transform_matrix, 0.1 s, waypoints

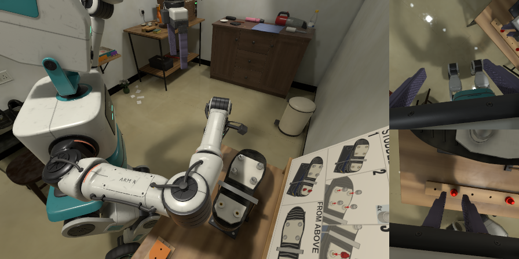R 478 -194 72, 0 0 -100, -79 -61 0, 35. L 433 81 387, 0 0 -100, 0 -100 0, 128. Base. Camera 251 -575 660, 25 67 -70, 93 -36 0
right matrix: 0.613 -0.790 -0.004 0.478 -0.790 -0.613 0.000 -0.194 -0.003 0.003 -1.000 0.072; gripper: 0.035
left matrix: 1.000 0.002 0.000 0.433 0.002 -1.000 -0.001 0.081 0.000 0.001 -1.000 0.387; gripper: 0.128
base: 0.000 0.000 0.000

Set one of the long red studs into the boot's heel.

right matrix: 0.601 -0.799 -0.003 0.479 -0.799 -0.601 0.001 -0.194 -0.003 0.001 -1.000 0.045
